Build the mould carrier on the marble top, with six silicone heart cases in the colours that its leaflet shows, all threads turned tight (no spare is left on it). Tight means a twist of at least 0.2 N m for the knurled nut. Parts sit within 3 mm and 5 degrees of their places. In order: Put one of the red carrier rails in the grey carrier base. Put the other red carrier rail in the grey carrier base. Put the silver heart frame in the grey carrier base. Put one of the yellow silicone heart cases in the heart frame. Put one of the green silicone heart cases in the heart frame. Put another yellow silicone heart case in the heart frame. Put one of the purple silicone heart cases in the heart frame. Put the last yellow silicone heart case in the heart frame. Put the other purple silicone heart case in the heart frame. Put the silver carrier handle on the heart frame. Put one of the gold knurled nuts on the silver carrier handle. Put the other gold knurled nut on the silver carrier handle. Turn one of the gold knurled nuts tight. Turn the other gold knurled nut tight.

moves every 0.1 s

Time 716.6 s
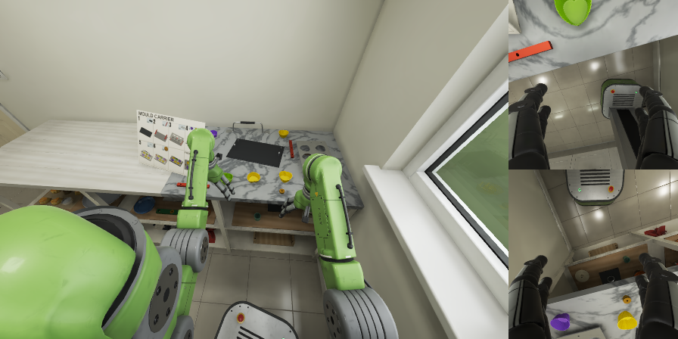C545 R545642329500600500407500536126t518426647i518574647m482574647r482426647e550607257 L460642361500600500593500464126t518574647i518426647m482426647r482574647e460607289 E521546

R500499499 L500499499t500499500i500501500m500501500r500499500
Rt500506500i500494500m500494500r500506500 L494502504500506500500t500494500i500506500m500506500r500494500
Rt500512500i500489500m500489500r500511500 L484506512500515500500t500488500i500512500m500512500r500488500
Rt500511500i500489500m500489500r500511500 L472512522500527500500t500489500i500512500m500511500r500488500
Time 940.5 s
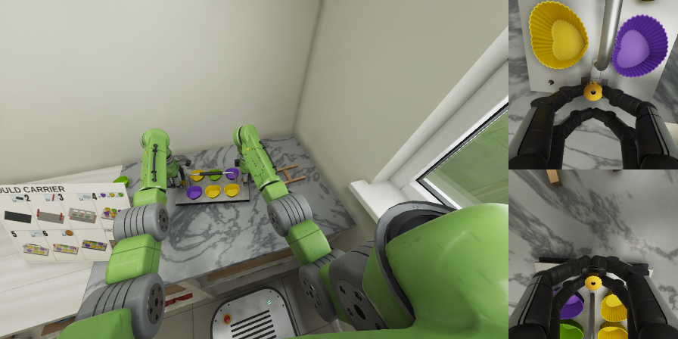C549 R495659376500600501515501401000t518490643i518505641m482518646r482482646e525606304 L414659370500600499516499401018t518517646i518482646m482495642r482505642e433601296 E483549

R498499490500559500500t500499500i500502501m500488496r500512496 L503498508501559499500t500477489i500534482m500523486r500477486
R497499491500559500500t500502499i500499499m500490496r500511496 L505498507501559500500t500489495i500517493m500512494r500488494
R496499491500559501500t500498500i500503500m500496498r500504498 L506498506501559500500t500499500i500500501m500501500r500499500
R496499494500545501500t500492502i500510502m500503499r500498499 L506498504500545500500t500501500i500499500m500499500r500501500
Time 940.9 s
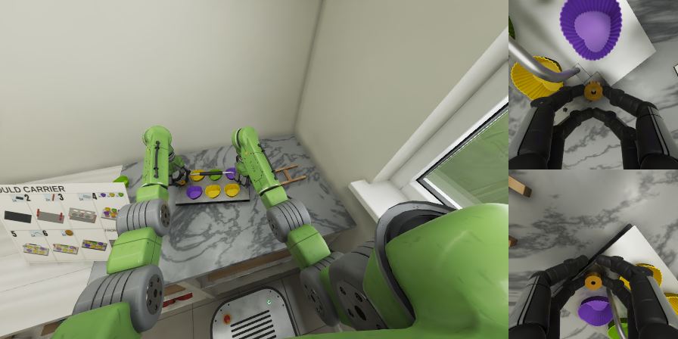C549 R493658372500600501429500430011t518485644i518512644m482518647r482481647e525612302 L415659374500600500429500429020t518518646i518482646m482494643r482506643e434601299 E483549

R498499497499522500500t500491503i500511503m500505500r500496500 L503498500500522500500t500501500i500498500m500499500r500501500
Rt500494502r500496500 L502499498500506500500t500501499i500498499m500499499r500501499
Rt500498501 Lt500502499i500497499m500498499r500502499
Ri500501500 Lt500505500i500496500m500489502r500511502
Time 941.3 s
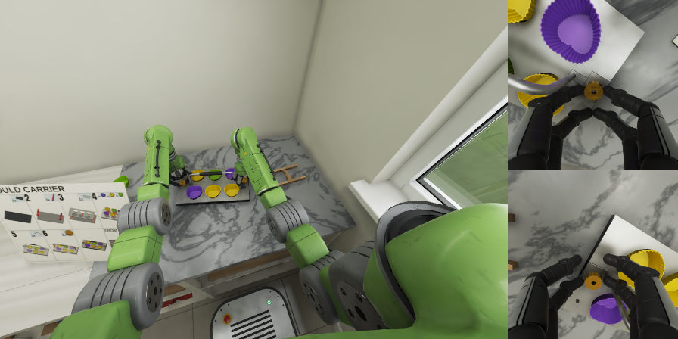C549 R492658371500600500417500445030t518477647i518523647m482523646r482477646e524612303 L416658374500600500417500445025t518521646i518479646m482492643r482508643e434601299 E483549

Li500498501m500487503r500512503
Lt500502501m500488503r500511503
L500500499t500499501m500493502r500507502
hold
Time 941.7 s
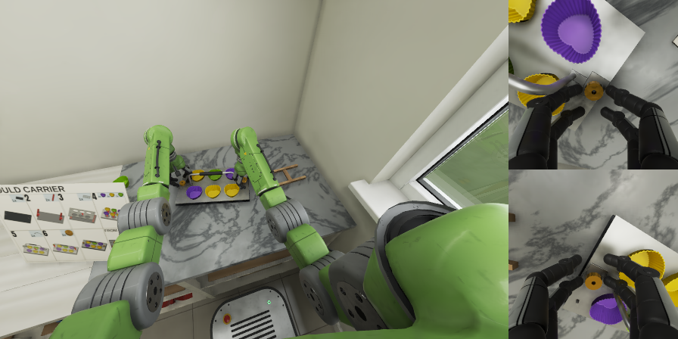C549 R493658371500600500417500445030t518477647i518523647m482523647r482477646e524612303 L416658374500600500417500445031t518524647i518477647m482479646r482520646e434601299 E483549

Lt500499500m500498501
hold
Lr500501500
R501499499501495500500 L500499497500495500500
R503499501501475500500 L498499495500475500500
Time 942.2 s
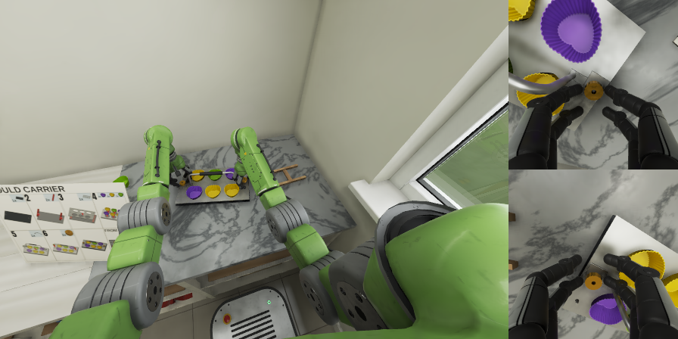C549 R493658371500600500418500443030t518477647i518523647m482523647r482477646e524612303 L416659374500600500418500443030t518523647i518477647m482478647r482522646e434601299 E483549

R505499504500454500500 L496498493501454500500e498503497
R505499506500443500500 L496498491501443501500
R504499507501441500500 L497499490500441500500
R502500508501441500500 L498500489500441500500
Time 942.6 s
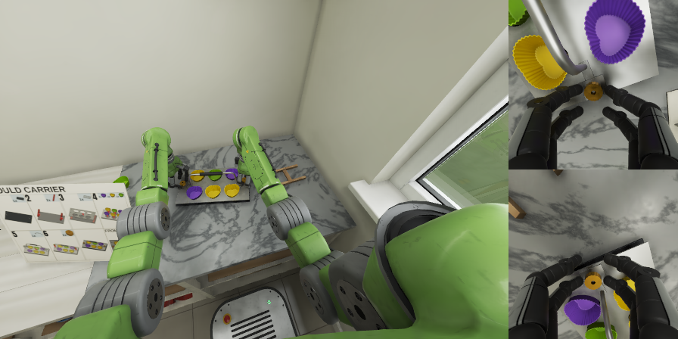C549 R494659374500600500466500406030t518477647i518523647m482523647r482477646e525609304 L414659372500600500466500406030t518523647i518477647m482478647r482523646e433602296 E483549

R500499508500441500500t500504500i500497500m500497500r500503500 L500499490500440500500t500497500i500504500m500504500r500497500
R499499508500441499500t500506500i500495500m500495500r500504500 L503499490500441500500t500495500i500506500m500505500r500495500
R497499507501441500500t500506500r500504500 L504499491500441500500t500495500m500506500
R495499506501441500500t500505500i500495500m500495500r500504500 L506499491500441500500t500495500i500501500m500505500r500495500
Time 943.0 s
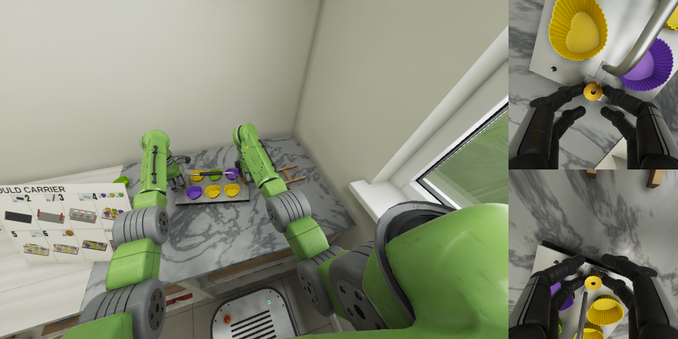C549 R494659378500600500556500417021t518482647i518519647m482520647r482479646e524604307 L415659368499600500556500417023t518519647i518480647m482482647r482519646e434601293 E483549

R494498504501446500500i500495500m500499500r500505500 L507499493500446499500t500499500i500503499m500501500r500499500e503497496
R496498502501466500500m500501500r500501500 L505499495500466499500t500485494i500523490m500520491r500480492
R499499500t500506498i500492497m500490497r500510497 L502499498500487500500t500474486i500540477m500535478r500465479
R501500499500498500500t500513494i500484492m500479491r500519492 Lt500469482i500545471m500537474r500463475
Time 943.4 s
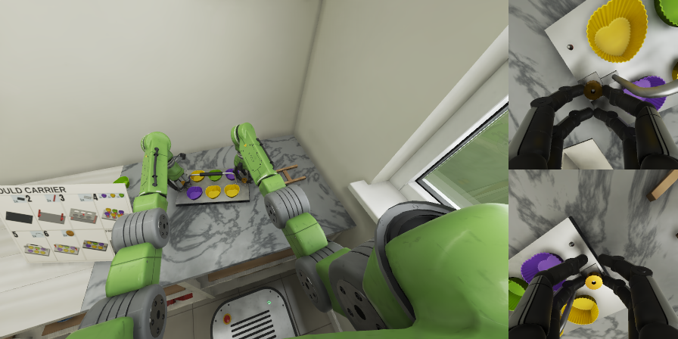C549 R492659379500600501589500455011t518486647i518513646m482520647r482481647e523601308 L416660366500600500589500455020t518517646i518482646m482495642r482506642e435601291 E483549

R502499498500505500500t500516492i500480489m500473488r500524489 L500499499500505500500t500472484i500541475m500526483r500474483
R504499496500526500500t500509495i500488494m500477490r500521491e501501499 L497498501500525500500t500472486i500541477m500525485r500475485
R506499494500547500500t500492504i500509505m500496501r500505501 L495498503500546500500
R506499493500557501500t500491503i500510505m500495500 L494498506500557500500i500541476
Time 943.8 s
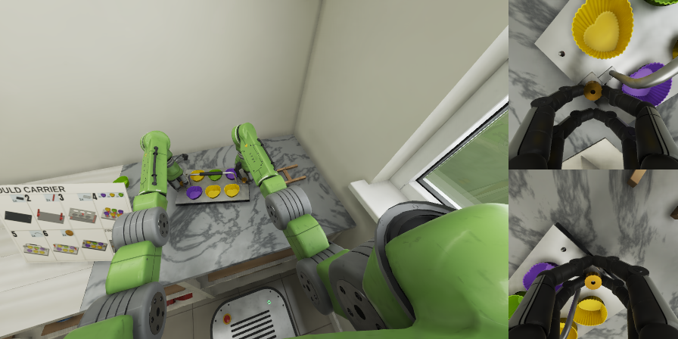C549 R493659378500600500570500429000t518493644i518506642m482518647r482481647e524602307 L415659367500600500570500429018t518516646i518482646m482496641r482506642e434601292 E483549

R505499491500559501500t500492503m500494500r500506500 L496498507500559500500i500541477
R504500490500559500500t500497501i500504502r500508499 L498498507501560500500t500474487i500539479m500523486r500476486
R502500490499559500500m500492499r500509498 L500499508501560500500i500537480m500522487r500478487
R500500490499559500500m500492498r500509497 L502498508500559500500t500476488i500536481m500521488r500479488
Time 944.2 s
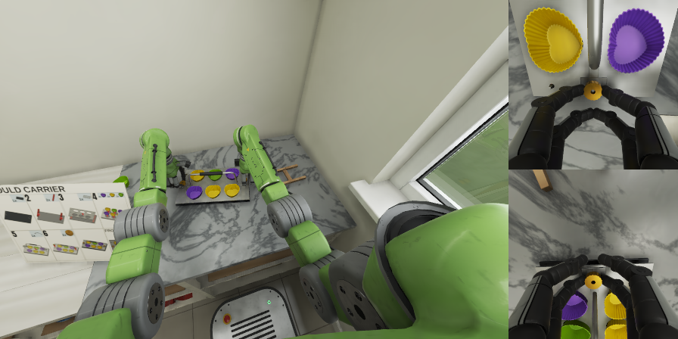C549 R494658375500600501494501400014t518485647i518515647m482518648r482481649e525607304 L414659371500600500494500400019t518517646i518482646m482496642r482506642e433602296 E483549

R498500490499560500500t500497500i500503500m500494498r500506497 L504498507500559500500t500483492i500526488m500515492r500485492
R496500491500560500500t500492500i500508499m500500497r500501496 L506499506500560500500t500495498i500508498m500505498r500495498
R495500492500554500500i500508500m500501497r500500497 L507499505500554500500t500501500i500499500m500499500r500501500
R497499495500533500500m500502497r500500497 L505498502500534500500t500501500i500499500r500501500
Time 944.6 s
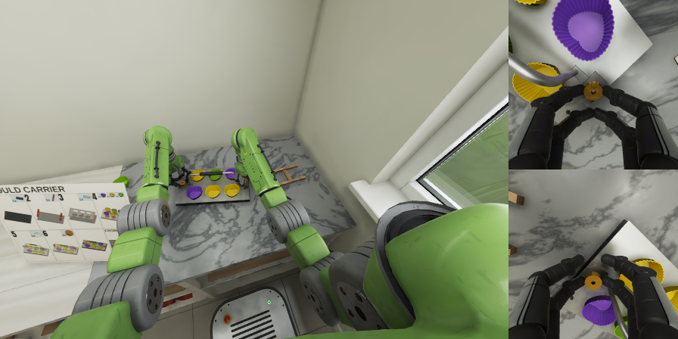C549 R493659372500600501423501436026t518479647i518520646m482519647r482480646e525612302 L415659374500600500423500436021t518519646i518481647m482495642r482507643e434601299 E483549

R499499498500513501500m500502498r500499498 Lt500501500i500498500m500499500r500501500
Ri500501500m500502499 Lt500501500i500498500m500498500r500502500
Rm500502501r500499500 Lt500504500i500496500m500492501r500508501
Rr500498501 Lt500505500i500497500m500488503r500510503
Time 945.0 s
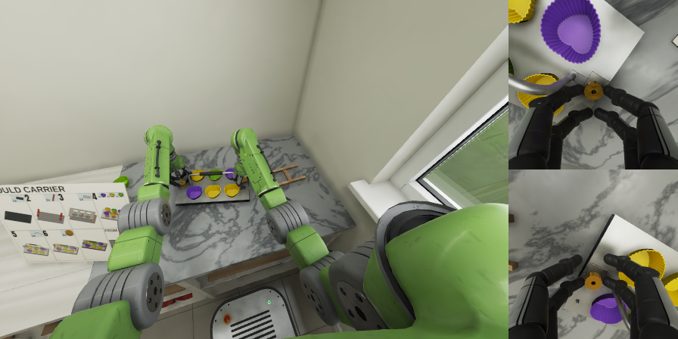C549 R492659371500600501416500446030t518477647i518523647m482522645r482479645e524613302 L416658374500600500417500445027t518521647i518478647m482491643r482510643e434601299 E483549

Rr500498502 Lt500503500m500488503r500511503
R501499499500497500500 L500500498500497500500t500499500m500491503r500508502
R503499501499478499500m500500501 L498500496500479500500t500499500r500505501
R505499504499456499500 L496500494501457500500t500499500m500497501e498503498
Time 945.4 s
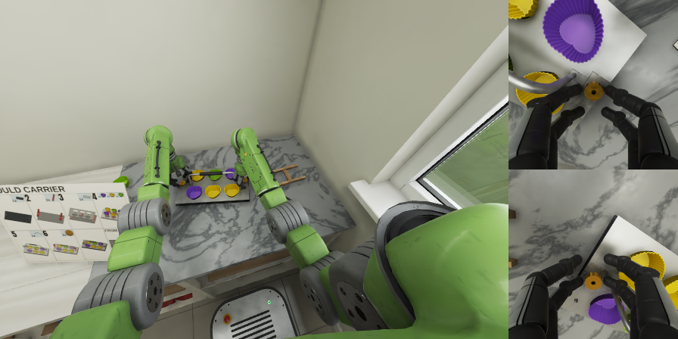C549 R493659372500600500423500436030t518477647i518523647m482523646r482477646e524612303 L415659374500600500423500436030t518523647i518477647m482479646r482521646e434601299 E483549

R505499506500443500500 L495500492501444500500m500498500
R504499507500441500500 L496500491500441500500i500501500
R503499507500441500500 L498499489500441500500m500499500
R501498508500441500500t500502500i500497500m500497500r500502500 L500499489500441500500t500498500i500503500m500502500r500499500
